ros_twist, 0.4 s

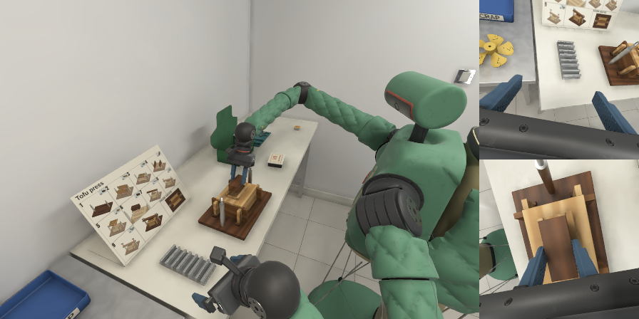R 620 166 159, -4 32 -95, 99 12 0, 39. L 376 612 232, 73 -16 -66, -15 -99 8, 110. Base. Camera 139 871 753, 48 -72 -50, -83 -55 0

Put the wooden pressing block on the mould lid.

right_twist: {linear: {x: 0.001, y: 0.002, z: -0.049}, angular: {x: 0.00, y: 0.00, z: 0.02}}
right_gripper: {position: 0.001}
left_twist: {linear: {x: 0.000, y: 0.000, z: 0.000}, angular: {x: 0.00, y: 0.00, z: 0.00}}
left_gripper: {position: 0.110}
cmd_vel: {linear: {x: 0.000, y: 0.000}, angular: {z: 0.000}}
